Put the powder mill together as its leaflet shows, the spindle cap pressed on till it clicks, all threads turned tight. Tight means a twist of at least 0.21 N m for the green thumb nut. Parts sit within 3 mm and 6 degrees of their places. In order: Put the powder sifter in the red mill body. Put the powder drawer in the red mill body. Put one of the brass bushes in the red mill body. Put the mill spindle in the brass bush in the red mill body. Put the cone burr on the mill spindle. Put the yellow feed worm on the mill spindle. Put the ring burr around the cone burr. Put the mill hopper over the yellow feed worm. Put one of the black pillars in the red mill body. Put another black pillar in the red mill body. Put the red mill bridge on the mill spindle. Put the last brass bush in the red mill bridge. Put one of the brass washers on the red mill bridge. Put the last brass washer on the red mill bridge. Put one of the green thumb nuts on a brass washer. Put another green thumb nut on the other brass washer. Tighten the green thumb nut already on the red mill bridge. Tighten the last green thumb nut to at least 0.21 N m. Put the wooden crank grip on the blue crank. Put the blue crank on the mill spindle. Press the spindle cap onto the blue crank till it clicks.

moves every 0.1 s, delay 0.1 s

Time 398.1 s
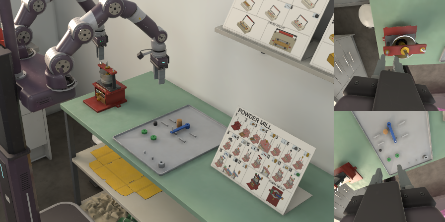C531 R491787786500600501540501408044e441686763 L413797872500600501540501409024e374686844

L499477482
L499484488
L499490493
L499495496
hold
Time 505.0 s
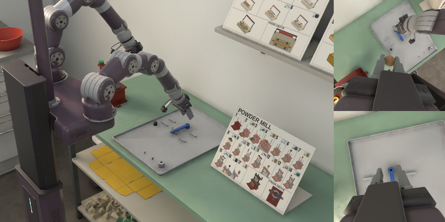C531 R527843795537589529562499422041e477744739 L473782810547588495488500401027e410680782

R499524499
R500523499
R500518499
R499511498
R499505498
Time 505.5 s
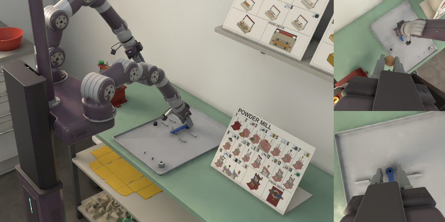C531 R527855795537589528562499422041e477755738 L473782810547588494488500401027e410680782

R499500499501500500460
hold
R499499499500500500500
hold
R499498499
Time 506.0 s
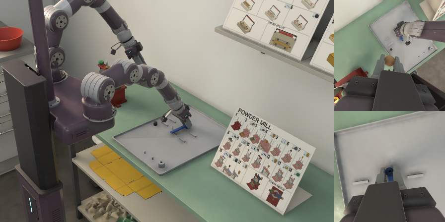C531 R527856795537589529562500422023e477756738 L473782810547588494488500401027e410680782

R500492499
R499485499
R498482497501498501500
R496483496502495503500
R496482495502494503500
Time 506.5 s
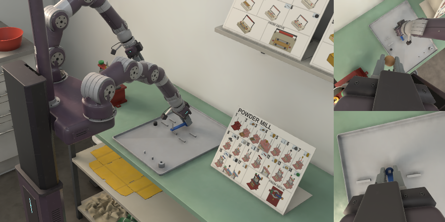C531 R527852795536588530563500422023e477750738 L473782810547588494488500401027e410680782

R495482496502493504500
R495482496502493503500
R493474489499488498500
R490463482495482493500
R491464483495482493500 L499499498500500500500
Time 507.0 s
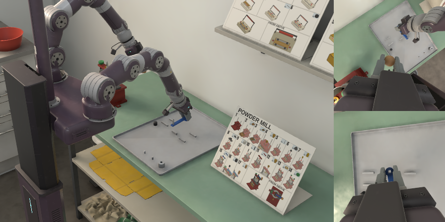C531 R525842793529589536574504433023e482734739 L474782810547588494488500401027e410680782

R492476488497486497500
R493485493499490500500
R493488494500492502500 L500499500
R494488494501492502500
R494488493501491502500 L499499499
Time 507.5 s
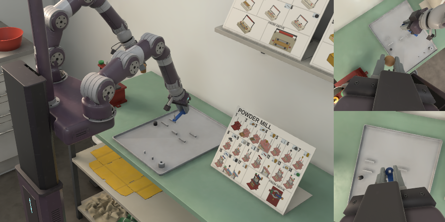C531 R521829787525588539588497452023e484718737 L474782810547588494488500401027e410680782

R494487493501492502500
R492486491500491502500
R489474487500484501500
R486461481500475500500
R483454476500471500500
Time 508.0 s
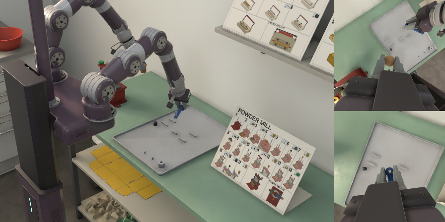C531 R518820784515588544595499470023e485709732 L473782810547588494488500401027e410680782

R482453474500470501500
R482453475500470501500
R483454475499470501500
R485459478499473501500
R487466481499478501500
